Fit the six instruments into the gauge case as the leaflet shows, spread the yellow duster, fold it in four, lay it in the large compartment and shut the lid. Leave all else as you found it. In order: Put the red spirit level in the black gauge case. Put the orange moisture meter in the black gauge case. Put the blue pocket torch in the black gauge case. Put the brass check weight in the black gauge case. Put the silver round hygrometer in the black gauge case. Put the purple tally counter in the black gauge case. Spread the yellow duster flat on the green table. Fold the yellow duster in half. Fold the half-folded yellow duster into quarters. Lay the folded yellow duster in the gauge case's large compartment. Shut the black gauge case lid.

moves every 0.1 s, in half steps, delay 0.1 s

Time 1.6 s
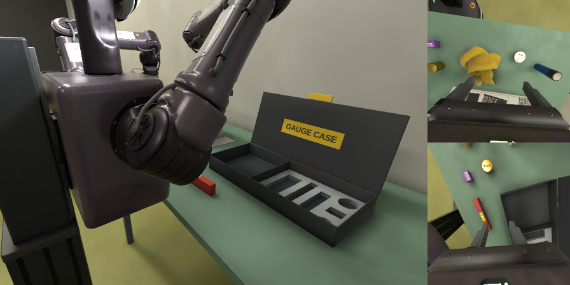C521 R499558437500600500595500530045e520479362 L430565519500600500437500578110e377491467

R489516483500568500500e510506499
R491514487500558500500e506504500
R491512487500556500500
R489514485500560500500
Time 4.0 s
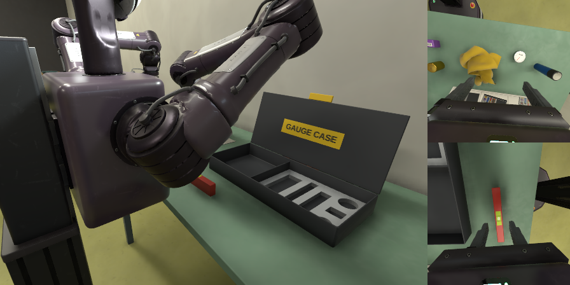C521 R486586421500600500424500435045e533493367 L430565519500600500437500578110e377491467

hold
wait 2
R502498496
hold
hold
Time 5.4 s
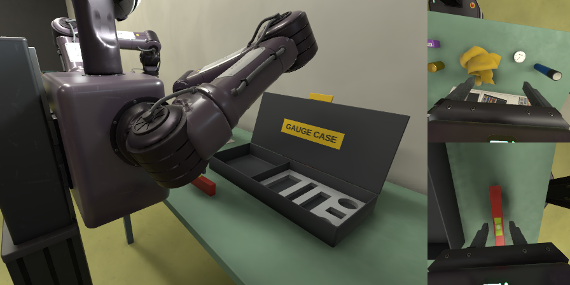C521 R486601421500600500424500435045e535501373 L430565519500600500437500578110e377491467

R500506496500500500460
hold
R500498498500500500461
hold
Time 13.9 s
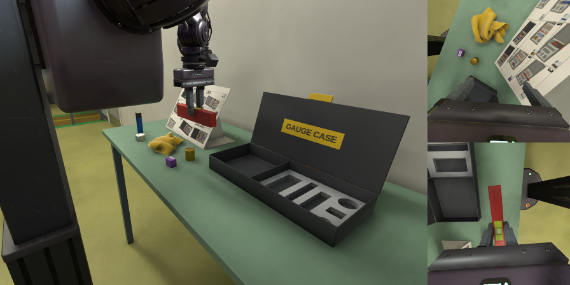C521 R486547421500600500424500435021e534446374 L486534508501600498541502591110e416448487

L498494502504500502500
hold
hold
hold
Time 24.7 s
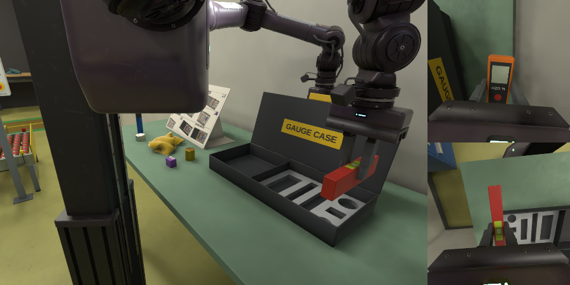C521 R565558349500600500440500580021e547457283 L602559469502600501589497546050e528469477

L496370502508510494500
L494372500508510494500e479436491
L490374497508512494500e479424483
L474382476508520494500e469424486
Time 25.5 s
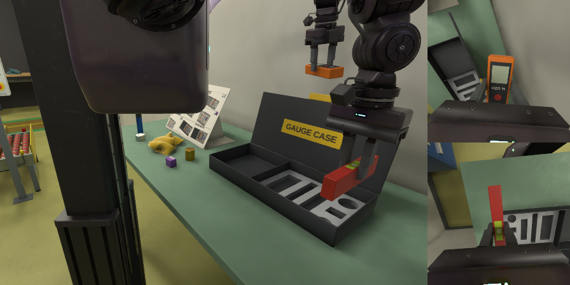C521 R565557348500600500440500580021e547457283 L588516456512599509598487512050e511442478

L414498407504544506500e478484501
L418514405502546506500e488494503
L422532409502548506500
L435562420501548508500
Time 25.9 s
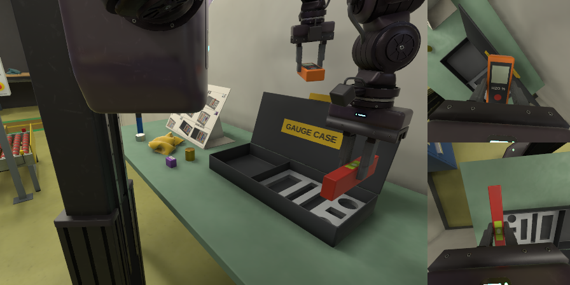C521 R565557348500600500440500580021e547457283 L570519437512599508597491477050e506440479

L448588433499546508500
L465608448497542508500
L477616461497538508500
L482620467497538508500e560558492
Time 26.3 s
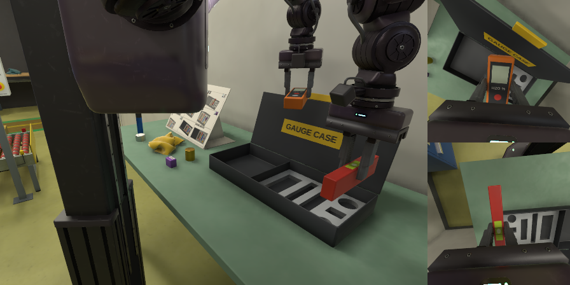C521 R565557348500600500440500580021e547457283 L562541425507600505585497448050e515446478

L482620467496536506500e562570492
L482622469496536506500e559580490
L482620471496534506500e555586486
L484614475498528504500e545592489
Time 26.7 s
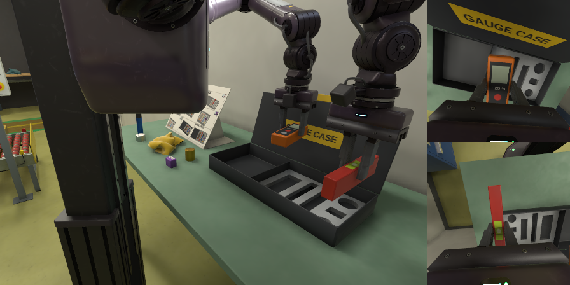C521 R565558348500600500440500580021e547457283 L559568419502600501568500427050e528463476

L489602481498522502500e537582484
L493580490498512502500e521566491
L496554496e510550497
L498526498e502530502
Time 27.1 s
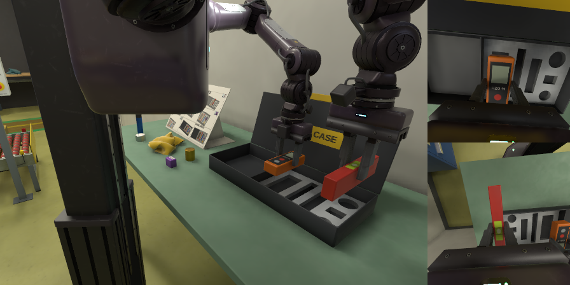C521 R565557348500600500440499580021e547457283 L557586417500600500560500420050e533477474

hold
hold
hold
hold
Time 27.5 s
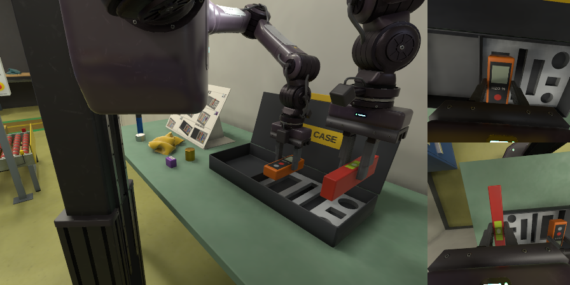C521 R565557348500600500440500580021e547457283 L557587417500600500560500420050e532479474

hold
hold
L498498500
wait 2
L500520500500502500500
L500542500
L498546500
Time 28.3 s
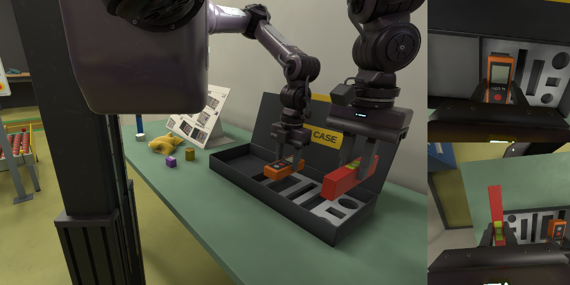C521 R565557348500600500440500580021e547457283 L558590417500600500559500419050e534481473

L498540500
L498532500
L498522500
L498516500e498524500
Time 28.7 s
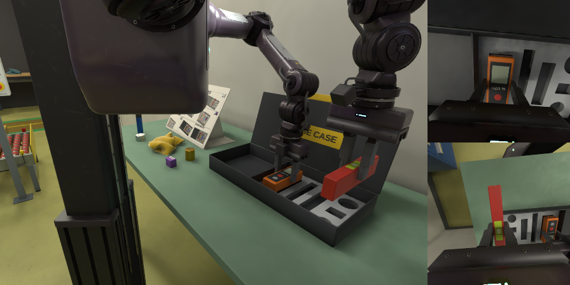C521 R565558348500600500440500580021e547457283 L558599417500600500559500420050e535486472

L496516498e496526502
hold
hold
hold
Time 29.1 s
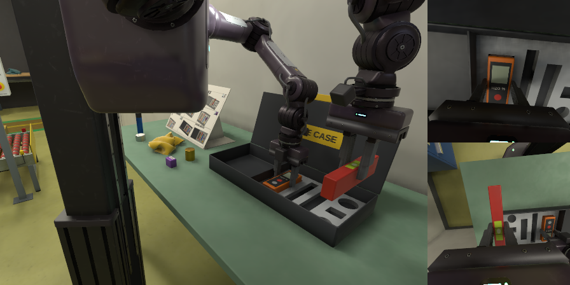C521 R565558348500600500440499580021e547457283 L558602417500600500559500420050e534489472

L498498500
L498500500500500500510
L498500500500500500509
hold
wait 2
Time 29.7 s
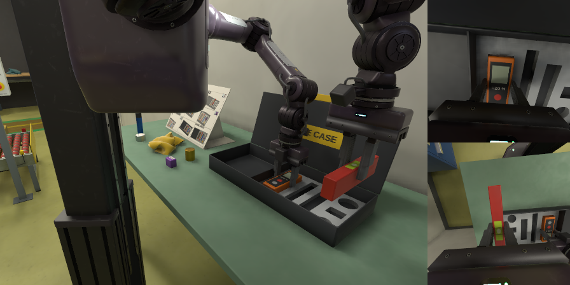C521 R565557348500600500440500580021e547457283 L558602417500600500559500419058e534489472

L498498498
L498494498
L498474498
L494452502500500500496
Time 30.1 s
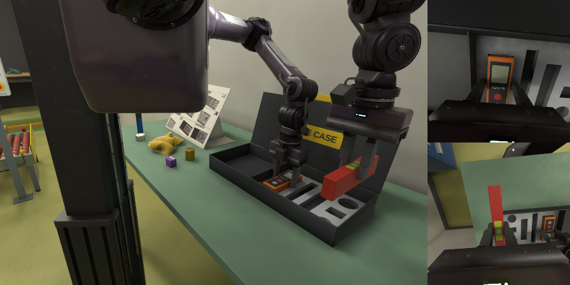C521 R565558348500600500440499580021e547457283 L558600417500600500559500420059e534488473

L481434519500502500500
R496500502 L465428540500506500500
R498508524 L446440562500508500500
R497518550 L433458576500510500500
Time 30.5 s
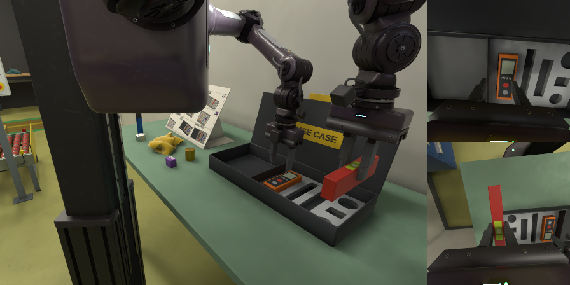C521 R565558350500600501440499580021e548457285 L551586425501600500556500417055e523481484

R499530580 L431468581500510500500
R500538600 L439472574500510502500
R499542608e527532612 L451478553500508502500
R499544612e518534617 L466484534
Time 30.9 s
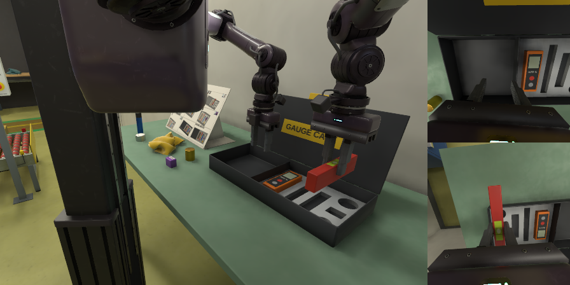C521 R565567371499600500440500580021e555463305 L538580441500600499550499414055e500480496

R501546610e508542618 L483490515502502500500
R501546610e497546616
R501546602e489546607 L498498496
R500546590e484556591
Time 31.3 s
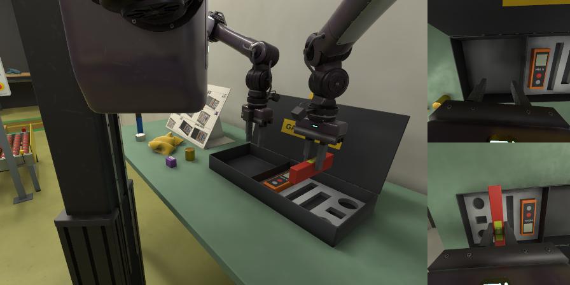C521 R565577395499600500440500580021e555473330 L536579443500600500549500413055e496480497

R498546556e488562557
R497542520500500498500e492544531
R500526500e497524514
Re498510506
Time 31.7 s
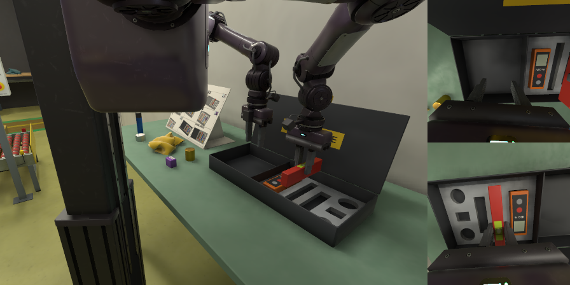C521 R565586404500600500440500580021e553482338 L536579443500600500549500413055e496481497

hold
hold
hold
hold
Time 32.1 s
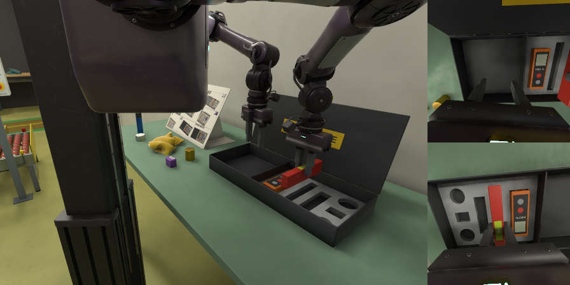C521 R565586403500600500440500580021e553482338 L536579443500600500549500413055e496480497

hold
hold
R498498496
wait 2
R496520496502500500500
R496540496
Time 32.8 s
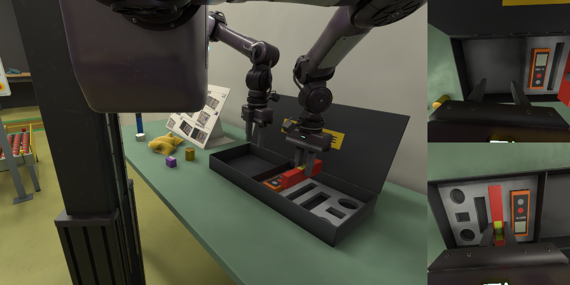C521 R565587403500600500440500580021e553483338 L536579443500600500549500413055e496480497

R498546496e496548504
R498542498
R498532498
R498522498
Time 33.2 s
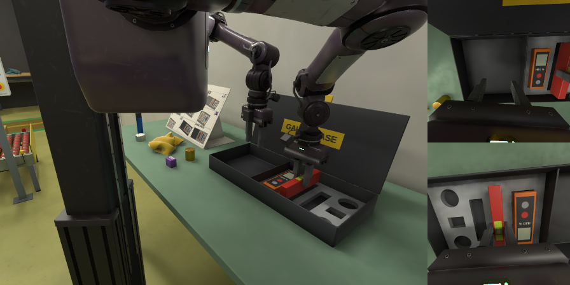C521 R565597403500600500440500580021e552491339 L536579443500600500549500413055e496480497

R496518498
R496516498
R498508498
Re498512500
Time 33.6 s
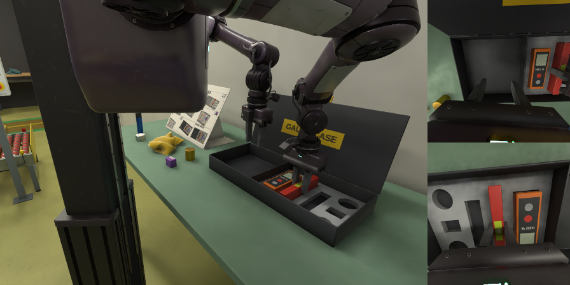C521 R565601403500600500440500580021e551494340 L536579443500600500549500413055e496480497

hold
hold
R498498498500500500510
R498498498500500500509
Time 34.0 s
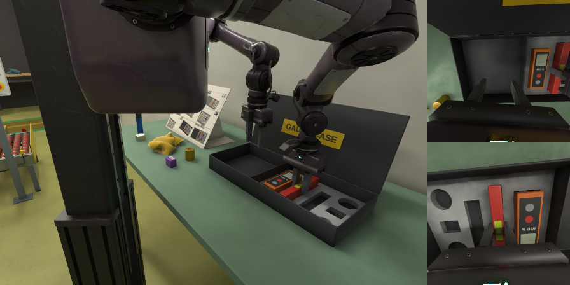C521 R565601403500600501440500580021e551495339 L536579443500600500549500413055e496481497

hold
hold
R498494496
R498476496
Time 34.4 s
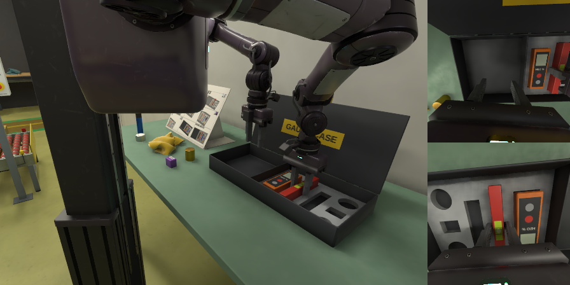C521 R565601403500600500440500580030e552495339 L536579443500600500549500413055e496481497

R500454494500500498526
R505436480500490498500
R509426459500478500500 L498498498
R516432431500462502500e520436437
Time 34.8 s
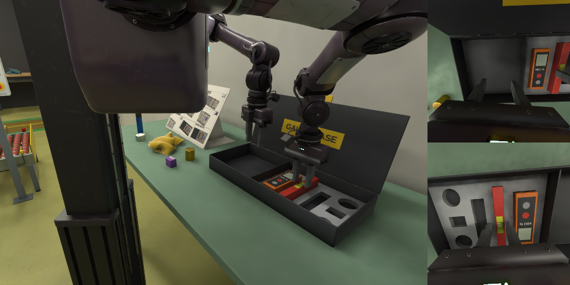C521 R566590400501600500436500577030e555486332 L536579443500600500549500413055e496481497

R520446411500450500500 Le506496498
R524452400500446500500
R524452400500446500500
R524454400498444500500
